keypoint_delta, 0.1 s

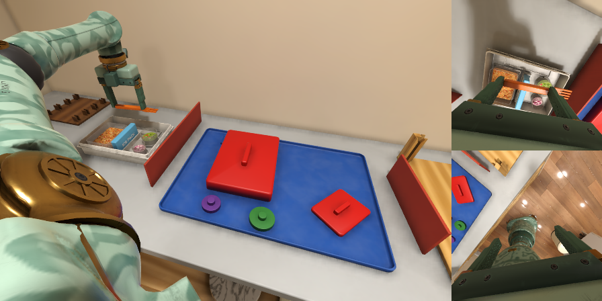R 322 167 -23, 0 100 0, 62 0 -78, 110. L -313 337 630, 1 100 -1, 98 -2 -18, 90. Base. Head 52 40. Camera 460, 0 64 76, 100 0 0

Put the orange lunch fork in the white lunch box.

R500500500 L485511516489499498512499507 B500500500
